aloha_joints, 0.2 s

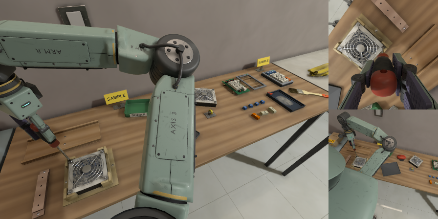R joints 33 113 -71 110 -61 98 -52, 587 197 201, -1 0 -100, 70 71 0, 31. Torso joints 606. Base. Head -20 44. Camera 233 -28 540, 68 -25 -69, -34 -94 0
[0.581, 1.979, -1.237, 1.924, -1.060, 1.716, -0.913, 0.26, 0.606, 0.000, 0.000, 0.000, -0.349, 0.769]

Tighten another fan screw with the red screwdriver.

[0.585, 1.982, -1.241, 1.925, -1.067, 1.710, -0.468, 0.18, 0.605, 0.000, 0.000, 0.000, -0.348, 0.768]
